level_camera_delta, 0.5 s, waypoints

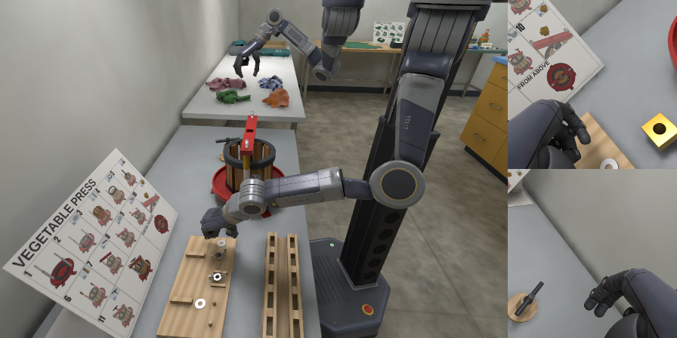R -21 303 1197, 0 100 0, -95 0 -31, 46, tips 15 16 124, 24 77 125, 7 77 125, -10 40 66, -22 39 60. L -90 612 570, 4 99 11, 95 0 -32, 20, tips 16 -22 106, 17 -71 108, 6 -44 74, -10 -40 66, -22 -39 59. Base. Camera 666, 1 55 83, 100 -1 0

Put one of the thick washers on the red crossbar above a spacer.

R500500500t500499500i500500500m500500500r500500500l500500500 L499547501500500500501t500500500i500500500m500500500r500500500l500500500
